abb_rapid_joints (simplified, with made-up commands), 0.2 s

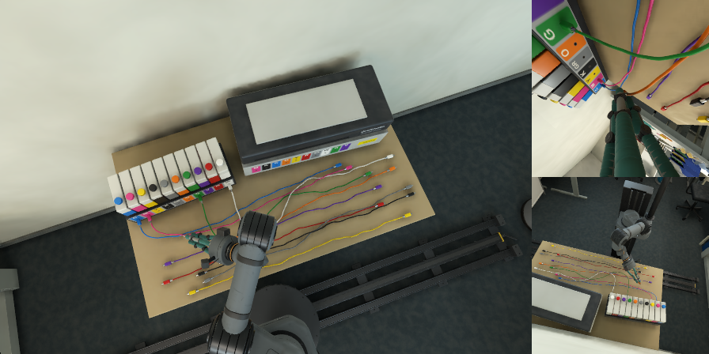R joints -41 75 64 140 -53 -74 83, 503 189 97, 51 68 -53, -31 -42 -85, 15. Torso joints 808. Base. Camera 316 -45 1303, 26 -8 -96, -32 -95 -1
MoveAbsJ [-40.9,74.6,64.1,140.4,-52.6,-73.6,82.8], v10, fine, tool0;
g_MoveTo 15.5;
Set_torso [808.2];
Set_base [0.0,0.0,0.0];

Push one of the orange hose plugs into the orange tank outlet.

MoveAbsJ [-46.8,79.1,64.8,142.8,-40.0,-80.5,84.1], v150, fine, tool0;
g_MoveTo 0.0;
Set_base [0.0,0.1,0.0];
